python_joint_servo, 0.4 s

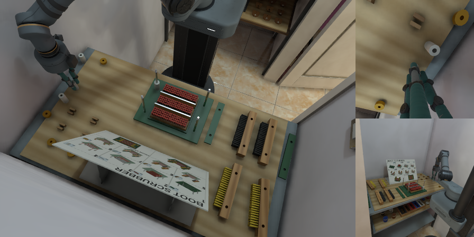R joints 13 28 52 72 -19 66 -127, 561 -333 46, -1 0 -100, 94 -35 -1, 20. Torso joints 757. Base. Camera 887 205 838, -40 -11 -91, -37 93 5
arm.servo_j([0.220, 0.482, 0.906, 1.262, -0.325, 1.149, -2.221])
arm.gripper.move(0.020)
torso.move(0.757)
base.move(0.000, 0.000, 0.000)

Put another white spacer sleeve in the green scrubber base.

arm.servo_j([0.223, 0.478, 0.893, 1.261, -0.330, 1.165, -2.225])
arm.gripper.move(0.000)
